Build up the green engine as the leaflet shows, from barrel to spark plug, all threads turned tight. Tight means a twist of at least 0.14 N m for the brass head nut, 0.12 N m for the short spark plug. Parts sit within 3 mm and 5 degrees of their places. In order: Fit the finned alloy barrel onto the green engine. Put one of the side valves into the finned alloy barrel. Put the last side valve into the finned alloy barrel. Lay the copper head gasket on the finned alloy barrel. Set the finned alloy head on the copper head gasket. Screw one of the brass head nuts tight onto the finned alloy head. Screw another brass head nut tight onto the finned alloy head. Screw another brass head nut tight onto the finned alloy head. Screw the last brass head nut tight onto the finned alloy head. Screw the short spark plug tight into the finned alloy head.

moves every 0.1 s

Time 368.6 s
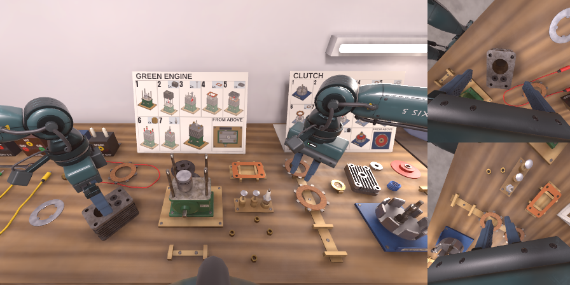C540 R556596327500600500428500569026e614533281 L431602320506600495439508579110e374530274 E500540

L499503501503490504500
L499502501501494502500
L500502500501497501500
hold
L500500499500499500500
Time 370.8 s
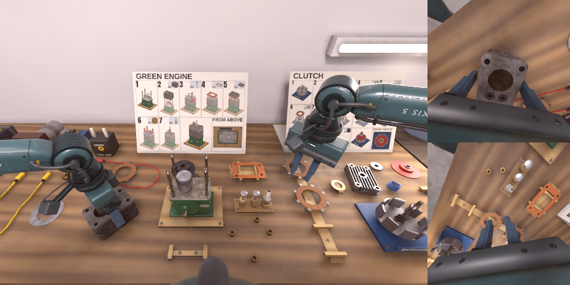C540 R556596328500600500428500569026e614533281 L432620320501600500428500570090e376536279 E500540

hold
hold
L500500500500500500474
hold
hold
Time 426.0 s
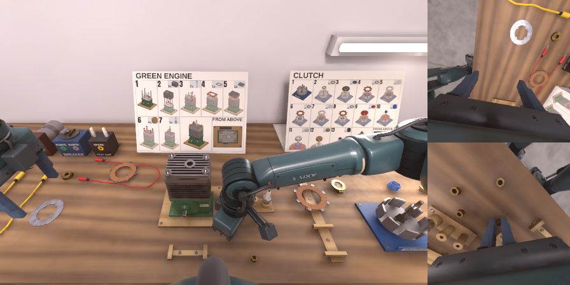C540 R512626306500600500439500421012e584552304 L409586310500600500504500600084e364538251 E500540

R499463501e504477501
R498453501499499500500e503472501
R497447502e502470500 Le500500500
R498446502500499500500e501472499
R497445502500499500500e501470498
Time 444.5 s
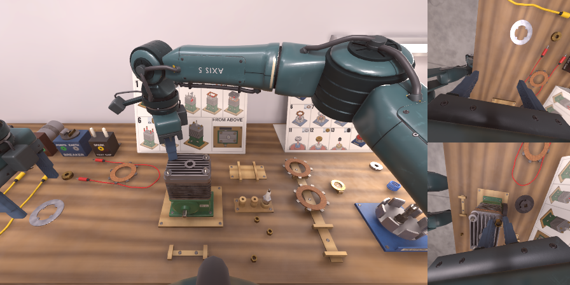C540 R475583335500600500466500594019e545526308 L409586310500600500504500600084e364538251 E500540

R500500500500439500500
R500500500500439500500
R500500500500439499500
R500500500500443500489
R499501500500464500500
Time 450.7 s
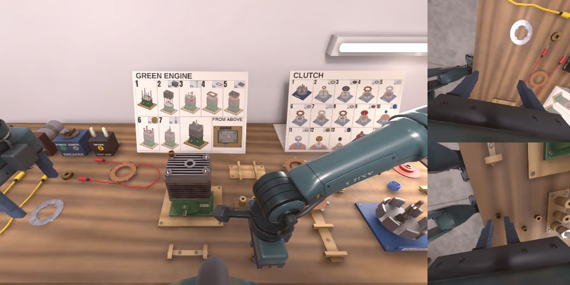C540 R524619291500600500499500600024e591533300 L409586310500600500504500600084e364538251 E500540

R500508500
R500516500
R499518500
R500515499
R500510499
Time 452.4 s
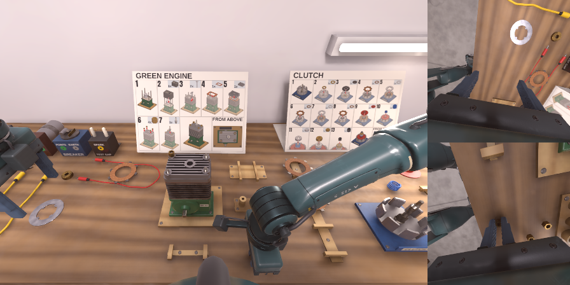C540 R523628291500600500499500600012e590539302 L409586310500600500504500600084e364538251 E500540

R496478504500489500500e497481499
R492471508500478499500e494474500 Le500497500
R488470512500467499500e492475501
R486469515500461500500e492478500
R485469515500459500500e493480499
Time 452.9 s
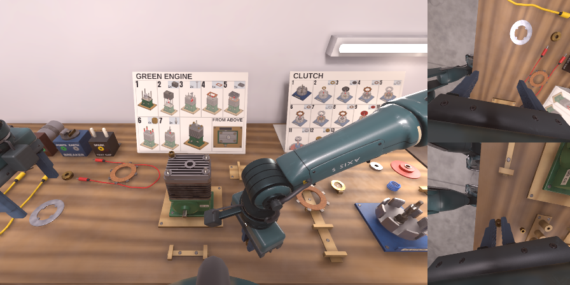C540 R519614296500600500455500589012e587528302 L409586310500600500504500600084e364537251 E500540

R485469515500458500500e493483499
R485469515500457500500e493486499
R485468515500457500500
R485469515500458500500
R485469515500458500500
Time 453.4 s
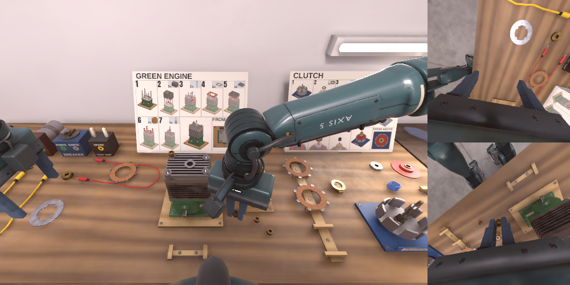C540 R512599303500600500408500539012e583521302 L409586310500600500504500600084e364537251 E500540

R485469515500458500500
R486469515500458500500
R486469516501458500500e489492501
R485471516501458500500e487493502
R484474516500458500500e485497503
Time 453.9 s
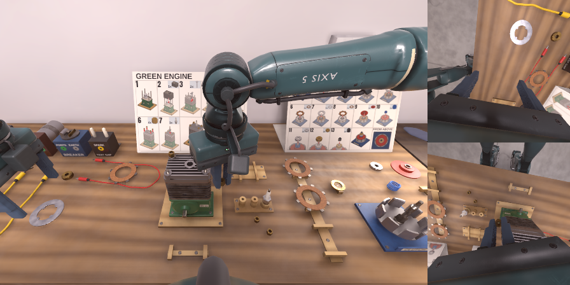C540 R504581313500600500410500457012e577518303 L409586311500600500504500600084e364537251 E500540

R483483517500460500500e483502505
R483491517500463500500
R486499515501471500500
R490502511501479500500
R494503507500486500500
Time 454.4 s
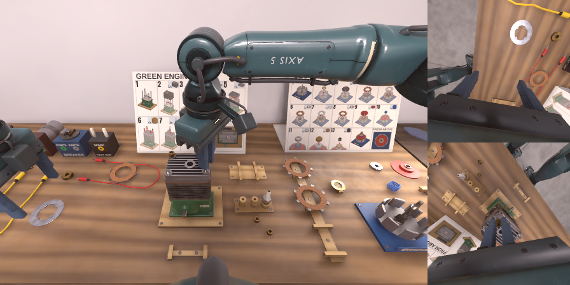C540 R496576321500600500450500414012e569520305 L409586310500600500504500600084e364537251 E500540

R496503505500492500500
R497502503500496500500
R498501501500497500500
hold
hold
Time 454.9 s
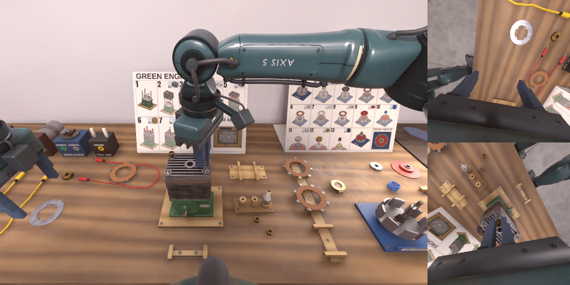C540 R495577322500600500458500409012e568521306 L409586310500600500504500600084e364537251 E500540

hold
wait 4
R503506500
R505511499
R504511499
R501507500501500500500
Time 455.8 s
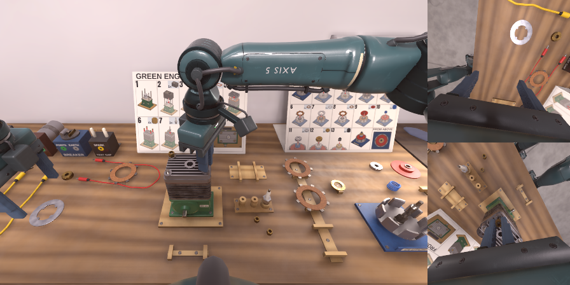C540 R496580322500600500458500409012e569523306 L409586310500600500504500600084e364537251 E500540

R500506500
R500506500
R500504500
hold
hold
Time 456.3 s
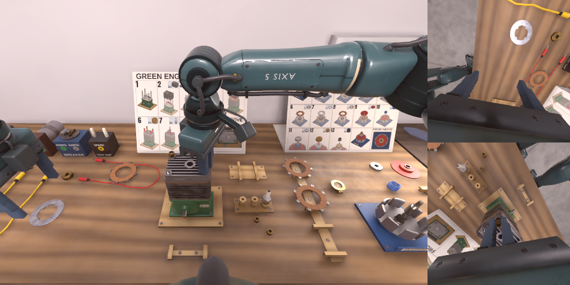C540 R496582322500600500458500409012e569524307 L409586310500600500504500600084e364537251 E500540

R500501500500524500500
R500501501500549500500e498491498
R500501501500560500500
R500501501500561500500
R500501501500561501500e498490497
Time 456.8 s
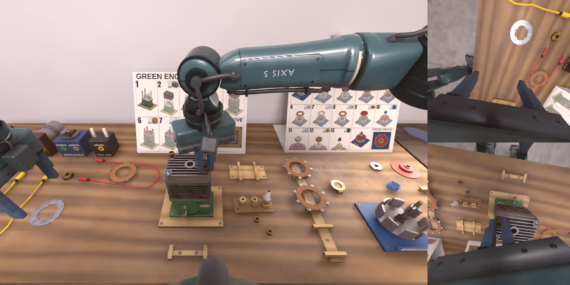C540 R496582322501600500403501477012e569521306 L409586311500600500504500600084e364537251 E500540

R500501501500560501500
R500501501500560501500e498488496
R501501501500560501500
R501501501500560501500
R501501501500561500500e496486495
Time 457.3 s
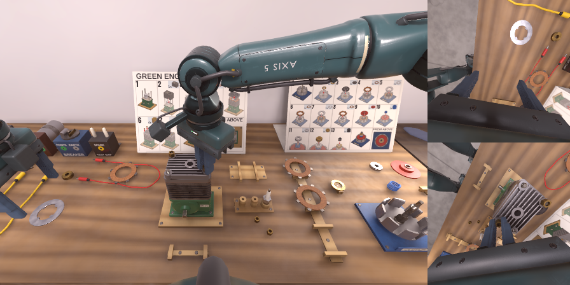C540 R496582322500600500435500576012e568515304 L410586310500600500504500600084e364537251 E500540

R501501501500561500500
R501501501500560500500
R501501501500560500500e495485493
R501501501500560501500
R501501501500561501500
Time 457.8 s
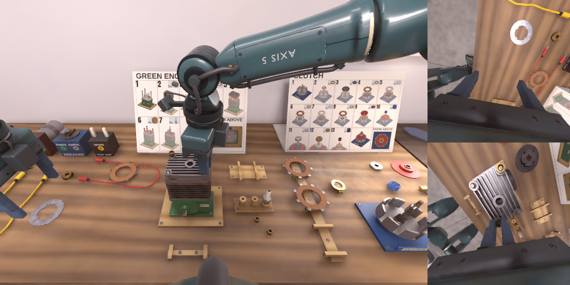C540 R496582322500600500540500592012e565507301 L410586310500600500504500600084e364537251 E500540

R501501501500561500500
R501500501500560500500e490482490
R501500501500560500500
R501500501500560500500
R501500501500560500500
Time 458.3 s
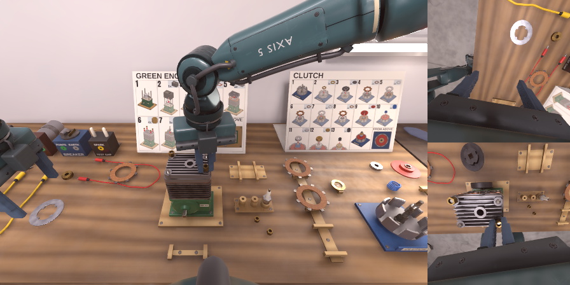C540 R496582322500600500600500506012e560498296 L409586310500600500504500600084e364537251 E500540

R501500501500560500500e485481487
R500500501500560500500
R500500501501561500500
R500500501501561501500
R500500501500560501500
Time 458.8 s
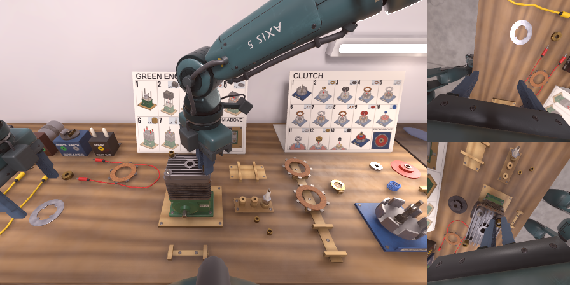C540 R496583322500600500549500413012e552490289 L409586310500600500504500600084e364537251 E500540

R500500501500556501500
R500500501501536500500
hold
hold
R500500501500500500500
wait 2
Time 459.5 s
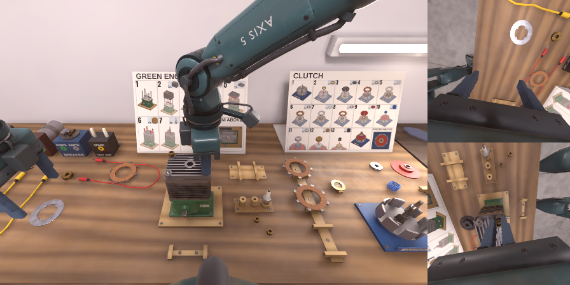C540 R496583322500600500508500400012e546486286 L409586310500600500504500600084e364537251 E500540

R500500501501483500510
R500501501501465500507
R500501500500450500500
R500500499500443499500
R500500499500440499500
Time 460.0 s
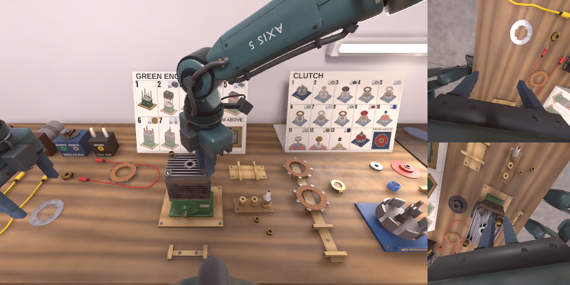C540 R496583322500600500559500419019e553491290 L409586310500600500504500600084e364537251 E500540

R500501500500439499500
R500500500500439499500
R500500500500439500500
R500500500500439500500e511515510
R500500500500439499500
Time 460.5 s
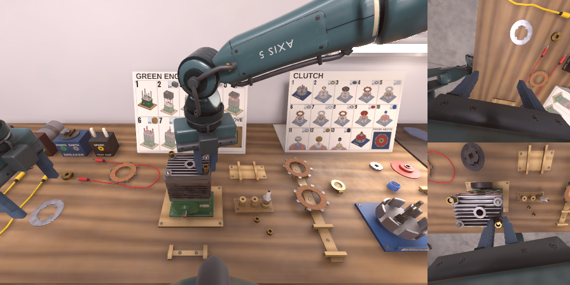C540 R496583322500600500596500529019e561500297 L409586310500600500504500600084e364537251 E500540

R499500500500440499500
R500501500500440500500
R500501500500439500500
R500500500500439499500e506513506
R500500500500439499500
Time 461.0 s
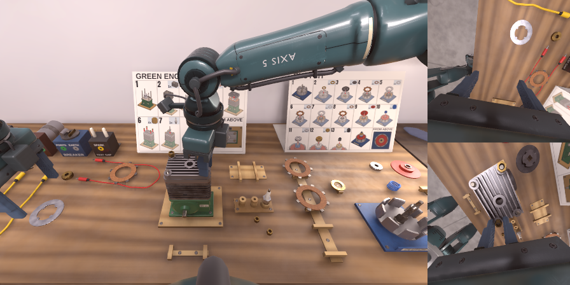C540 R496583322500600500516500599019e565508301 L409586310500600500504500600084e364537251 E500540

R500500500500439500500
R500500500500439500500
R500500500500439499500e503511504
R500500500500439499500
R500500500500439499500
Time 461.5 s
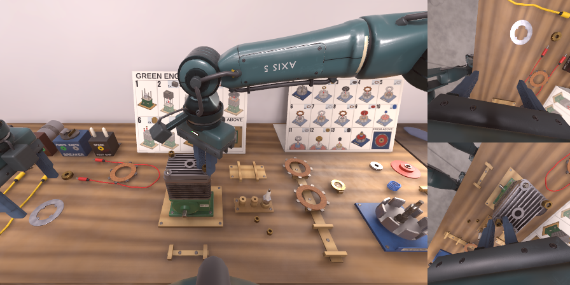C540 R496582322500600500418500557019e568515304 L409586310500600500504500600084e364537251 E500540

R500500500500439500500
R500500500500439500500e502509503
R500501499500439499500
R499500499500443499489
R500500500500465500500
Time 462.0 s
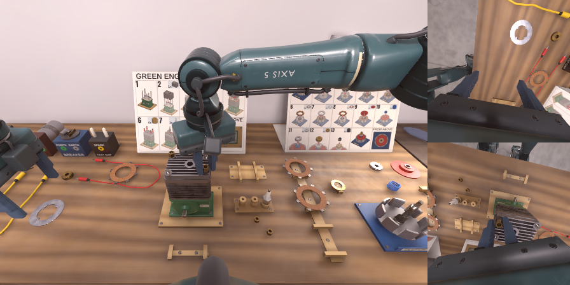C540 R496583322500600500412500453019e569521306 L409586310500600500504500600084e364537251 E500540

R500500501500492500500
R501500500500523500500
R501501500500547500500e498490497
R501501500500558500495
R501501500500561500500
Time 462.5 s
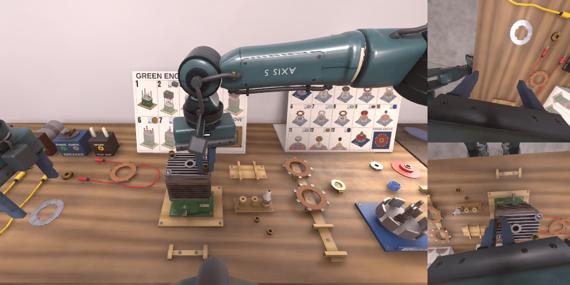C540 R496582322500600500400500496012e568519305 L410586310500600500504500600084e364537251 E500540

R500501500500561500500
R500501500500562501500e497486496
R500501500500561501500
R500501500500561501500
R500501500500561501500e496487494
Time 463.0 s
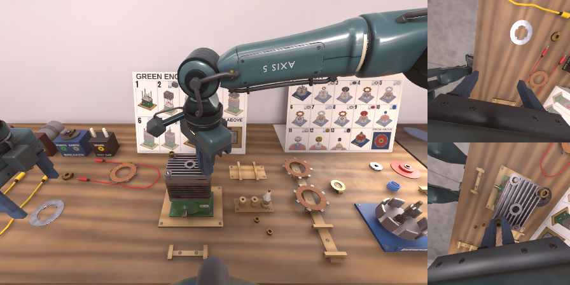C540 R496583322500600500453500588012e567513303 L409586310500600500504500600084e364538251 E500540

R500501500500562501500
R500501500500561501500
R500500501500561501500e494484493
R500500501500561501500
R500500501501561500500
